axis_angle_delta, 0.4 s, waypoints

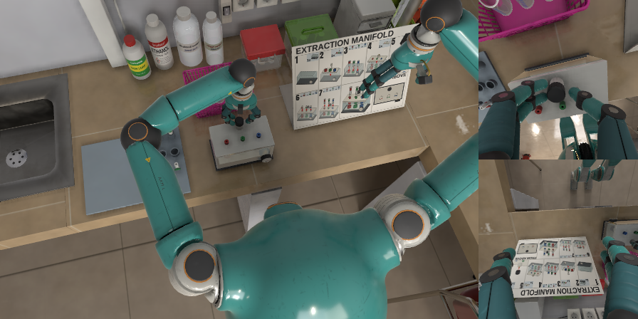R 386 -334 386, 0 1 -100, 0 100 1, 126, tips 0 -75 146, 12 74 147, -12 74 147. L 503 30 154, -1 2 -100, -29 -96 -1, 31, tips 0 24 145, 12 -24 146, -12 -23 146. Base. Camera -47 169 1156, 38 -10 -92, -23 -97 1

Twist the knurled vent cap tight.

right position: 0.0 0.0 0.0
left position: 0.2 0.1 0.0; rotation: 0.00 -0.01 1.00 50.9; gripper: 3.1; thumb: 0.0 0.0 0.0; index: 0.0 0.1 0.0; middle: 0.0 0.1 0.0
